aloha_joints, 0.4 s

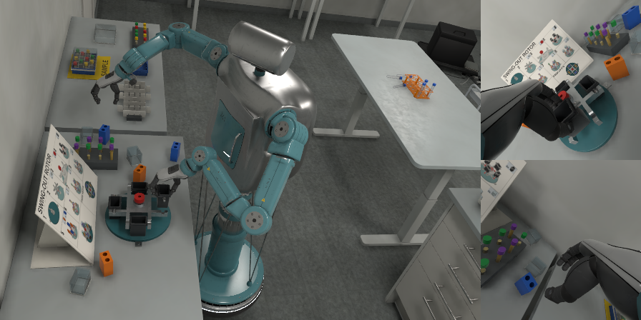R joints 41 80 -44 118 48 -69 63, 449 -424 202, 0 0 -100, 93 -36 0, 50, tips 15 14 125, 21 79 126, 4 79 125. L joints 38 33 -62 131 14 -87 53, 390 75 137, 8 -2 -100, -94 34 -9, 32, tips 15 -24 124, 20 -71 125, 4 -71 125. Torso joints 405. Base. Camera 894 1137 1329, -46 -61 -64, -87 47 18
[0.659, 0.578, -1.078, 2.281, 0.248, -1.511, 0.917, 0.33, 0.015, -0.024, 0.124, 0.020, -0.071, 0.125, 0.004, -0.071, 0.125, 0.712, 1.400, -0.767, 2.059, 0.837, -1.201, 1.093, 0.52, 0.015, 0.014, 0.125, 0.021, 0.079, 0.126, 0.004, 0.079, 0.125, 0.405, 0.000, 0.000, 0.000]

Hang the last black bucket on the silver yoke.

[0.646, 0.587, -1.089, 2.257, 0.251, -1.468, 0.894, 0.17, 0.017, -0.054, 0.114, 0.020, -0.050, 0.119, 0.005, -0.058, 0.121, 0.712, 1.401, -0.767, 2.060, 0.837, -1.200, 1.094, 0.52, 0.015, 0.014, 0.125, 0.021, 0.079, 0.126, 0.004, 0.079, 0.125, 0.405, 0.000, 0.000, 0.000]
